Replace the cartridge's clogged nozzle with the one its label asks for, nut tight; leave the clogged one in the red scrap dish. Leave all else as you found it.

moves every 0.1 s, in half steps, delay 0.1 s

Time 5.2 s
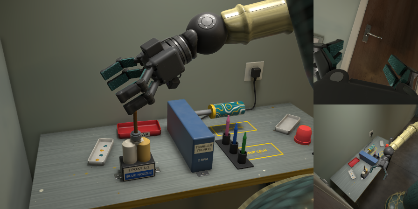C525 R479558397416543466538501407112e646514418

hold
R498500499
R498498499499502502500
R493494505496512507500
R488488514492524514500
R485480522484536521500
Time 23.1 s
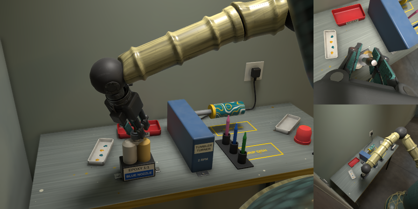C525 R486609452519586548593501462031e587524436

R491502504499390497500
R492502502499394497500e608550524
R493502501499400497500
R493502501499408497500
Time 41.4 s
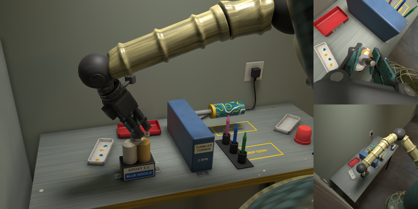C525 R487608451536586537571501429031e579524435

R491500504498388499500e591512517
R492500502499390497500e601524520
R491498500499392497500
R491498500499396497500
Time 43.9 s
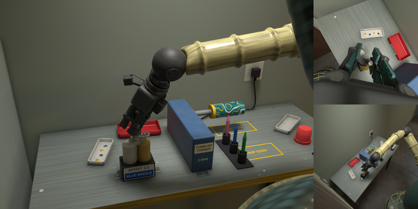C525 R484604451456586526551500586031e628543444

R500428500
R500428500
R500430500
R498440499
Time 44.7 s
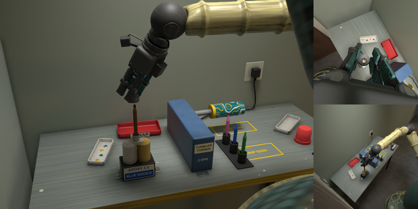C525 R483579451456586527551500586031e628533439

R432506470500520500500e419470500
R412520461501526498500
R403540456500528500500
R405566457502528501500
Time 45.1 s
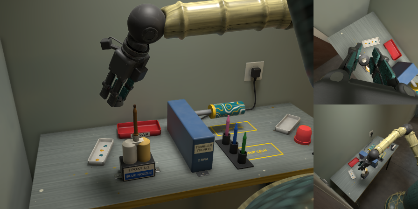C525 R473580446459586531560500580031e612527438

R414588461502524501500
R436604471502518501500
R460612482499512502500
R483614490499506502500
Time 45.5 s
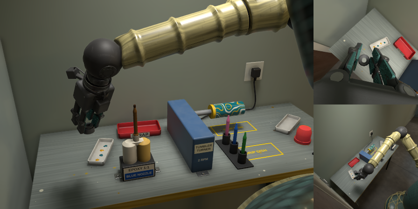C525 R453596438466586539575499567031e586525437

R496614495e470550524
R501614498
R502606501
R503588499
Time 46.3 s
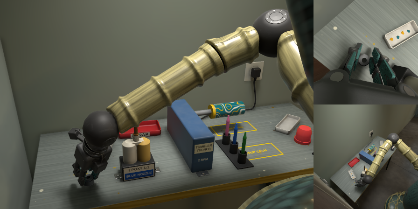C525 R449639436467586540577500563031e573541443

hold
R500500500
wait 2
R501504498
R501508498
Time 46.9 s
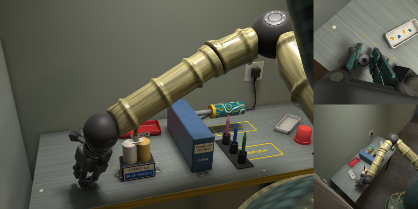C525 R449639436468586540577500563031e573541444

R500510500
R498510499
R498510499e499512506
R500510500
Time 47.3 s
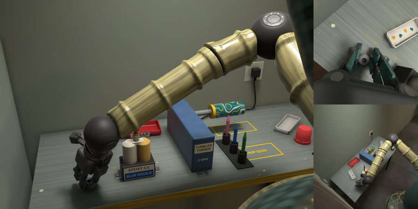C525 R450642436468586540577500563031e573542444

R500510500
R500500500
hold
hold
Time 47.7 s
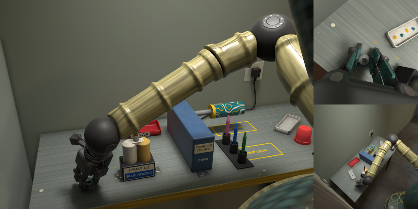C525 R449642436467586540577500563031e573543445

hold
hold
hold
R500500500500500500514
hold
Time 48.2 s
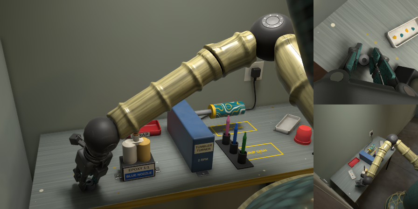C525 R449642436467586540577500563031e573543444

hold
hold
R500494500
R501486498
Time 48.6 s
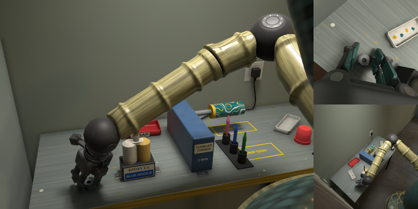C525 R449642436467586540577500563045e573543444

R508466498502500501500
R520434493507504504500
R537412491514508508500
R559408490524514514500e556436474
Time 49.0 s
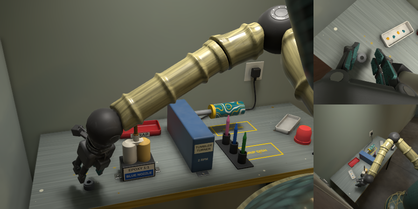C525 R453632435466584543579500562045e576538443

R576414492531518518500e561440473
R585420493534522521500e558442471
R589424493534522521500e556446470
R593432498533520519500e559456473
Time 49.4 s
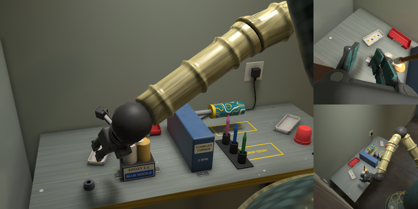C525 R469614433463566565586499550045e589525437

R592446508526516515500
R582464521516510509500
R560482532510506503500
R530496540
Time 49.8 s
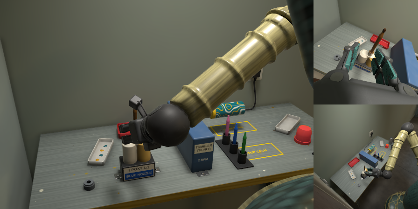C525 R487603436463551578591500542045e604518433

R501502542e520516509
R489504540
R487504532
R492502518
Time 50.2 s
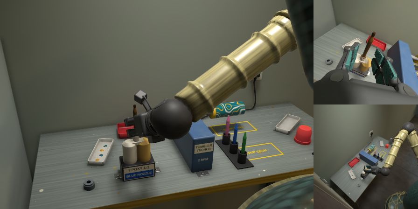C525 R488604444464550579591500541045e610520434

R495502509
hold
hold
R499500497
hold
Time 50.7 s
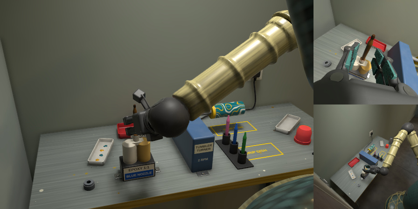C525 R487604447464550579591500541045e609521434

R498500499500500500463
hold
hold
hold
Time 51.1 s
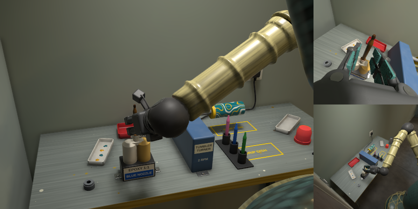C525 R487604446464550579591500541035e609521434

hold
hold
R501498498500500500497
R501494498
R501488498
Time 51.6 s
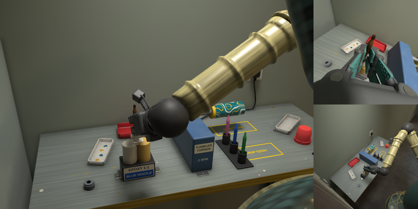C525 R487604446464550579591500541010e609521434

R502482497
R503478495
R501476494
R500480496
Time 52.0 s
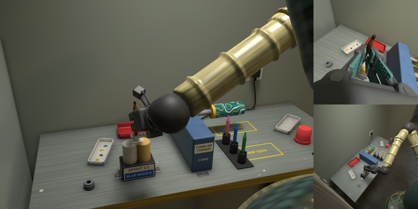C525 R487601446464550579591500541010e611519433

R500482500
R500484500
R500484500e507498499
R500488500
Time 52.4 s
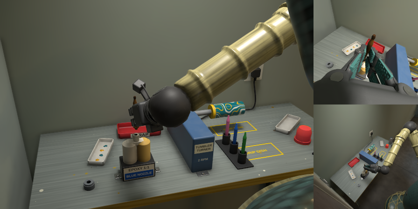C525 R488597446464550579591500541010e612517431

R500492500
R500494500
hold
hold
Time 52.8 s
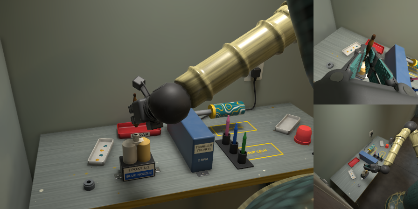C525 R488595446464550579591500541010e613517431

hold
R498500503496504502500
R498502512493508505500
R497504530482518511500
R496506551471530515500
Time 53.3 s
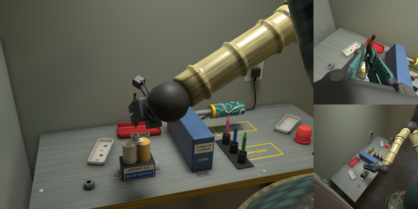C525 R487595447466552579592502539010e613517431

R497506567460542521500
R493506577454548524500e499542530
R493508581450550527500e500550532
R494510584450552527500e498550531
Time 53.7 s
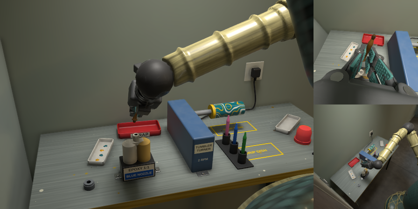C525 R486597460478568570597523508010e613524436

R494508579453552526500e495548529
R492506578453552526500
R491506580452550528500
R491508580452550528500
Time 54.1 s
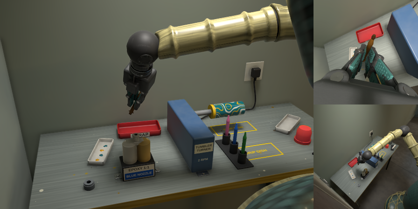C525 R485598475486585550587535466010e611534443

R491514580452550528500
R491524580453552526500
R491546580453552526500
R491570577453548526500
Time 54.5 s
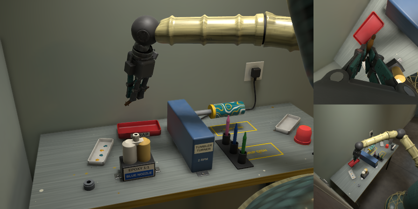C525 R483601493481596521559528425010e608546449

R493592569458544525500
R494606556468536521500
R495608534480524514500
R498604515492512507500
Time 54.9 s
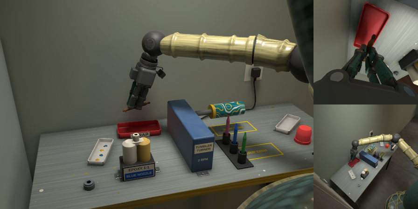C525 R481617509468595497525506403010e606565455

R499586502497504501500
R499566497
R499538497
R501518498
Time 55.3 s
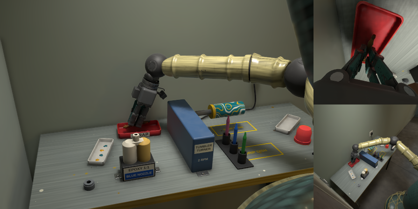C525 R481639513463593493517499401010e605575457

R500504500502500501500
hold
hold
hold
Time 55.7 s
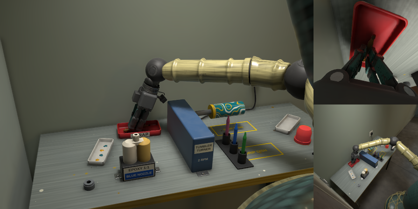C525 R481641513463593494517500401010e606576457

R500500500500500500518
hold
hold
hold
R499494497
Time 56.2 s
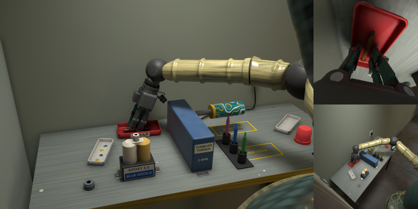C525 R481641513463593494517500401028e606576457

R499486497
R500462500
R500432500
R511404493504494498500
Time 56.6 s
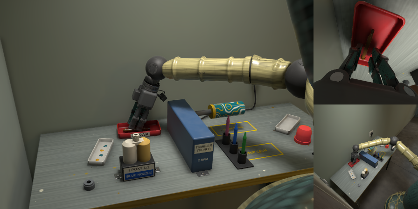C525 R481638513463593494517500401028e606574457

R529392482507484495500
R556390470513470489500
R582392457520456486500
R600412449523448483500
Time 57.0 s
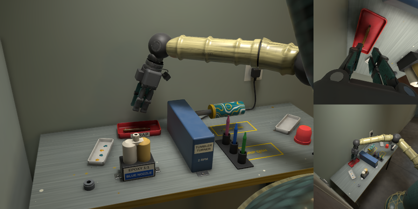C525 R487616509467594495528505404028e611563454

R609440445527444481500
R610470443527442481500
R610488443525442480500
R610498443526444478500
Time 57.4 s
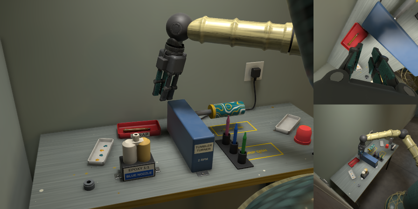C525 R510602498479598504564517425028e631554448

R610502443526442478500e601506463
R609504442525442480500
R610512443525442480500
R610520443525442480500
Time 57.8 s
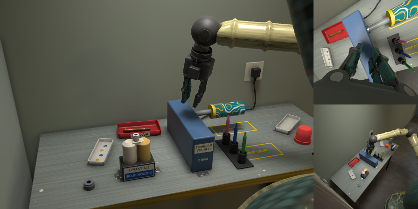C525 R530602488488598516588518457028e654555439

R609524442525442480500
R602522445525446480500
R592512451523452483500
R569504463517464487500
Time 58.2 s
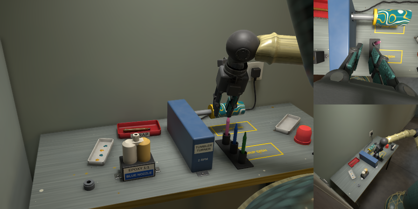C525 R556606475491594533600508505028e678561427

R541502477509478492500
R515504490503490495500
R505508496
R501508498
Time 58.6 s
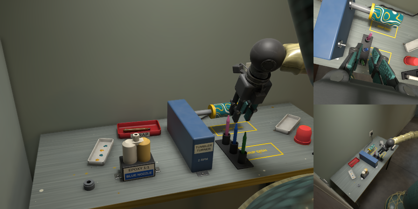C525 R566607469490591540597500524028e689567419

R500508500
R498506499
R498504499
hold
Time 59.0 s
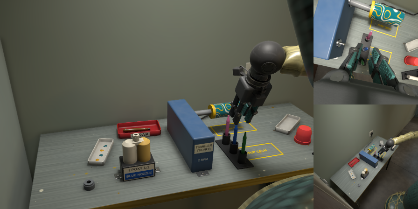C525 R567609469490591540597500524028e689567419

hold
R498506503
R497512510e496512507
R497526521
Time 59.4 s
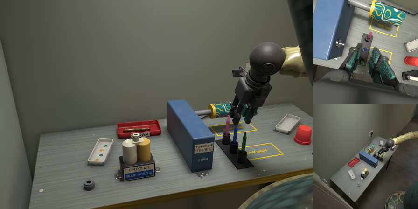C525 R567610469490591540597500524028e689567419

R497540530
R497548533
R497548530
R496542519
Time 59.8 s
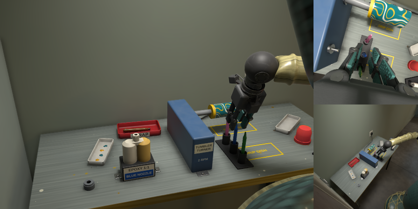C525 R566619476490591540597500524028e687570421

R498536508
R499522502
R501512498
R499504497
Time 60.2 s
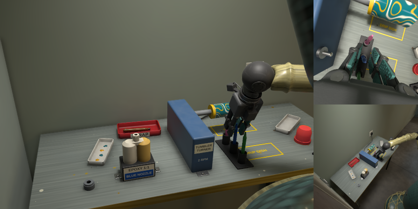C525 R566625478490591540597500524028e687572422

hold
hold
hold
R500500500500500500479
hold
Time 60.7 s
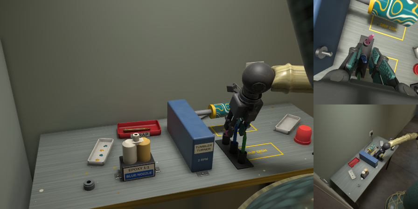C525 R566626478490591540597500524028e687572422

hold
R498498499
R498494499
R498486499
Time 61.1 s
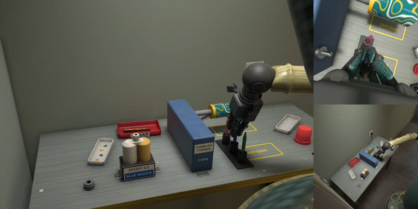C525 R566626478490591540597500524010e687572422

R498466499
R498436499
R497410498
R490396497e487468502
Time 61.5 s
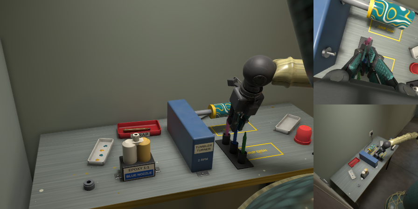C525 R566618478490591540597500524010e687570422

R472394493
R446400486
R420418475
R397446467
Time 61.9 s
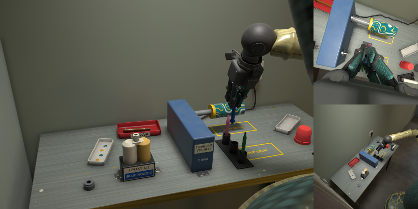C525 R562599477490591540597500524010e681560424

R388474466e405448545
R384492466e404456544
R386500465e399460540
R387500464e398462534
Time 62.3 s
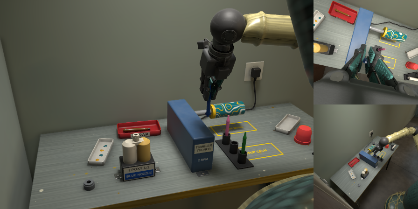C525 R537589469491591540597500524010e661548433

R386500463e395464530
R385504464e390466527
R386506465e392472524
R387508464e388476519
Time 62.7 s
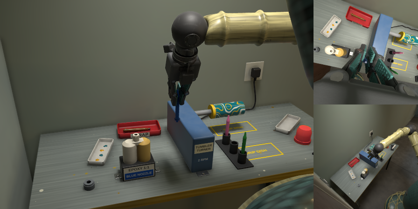C525 R513589461491591540597500523010e638540439

R394506468e395480514
R407502470e408482508
R430500477e431488504
R461500487
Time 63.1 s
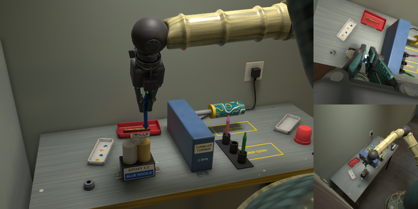C525 R490591454491591540597500524010e615535442

R484500496
R496504500
R500506500
R500506500
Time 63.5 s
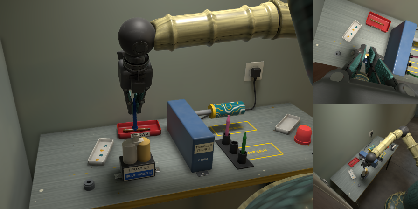C525 R485591452490591540597500524010e609534443

R500504500
R500504500
hold
hold
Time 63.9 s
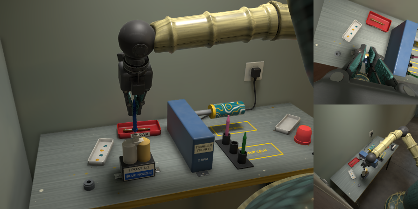C525 R485592453490591540597500524010e609535443

hold
R502502497
R503504495
R503506495
R502508497
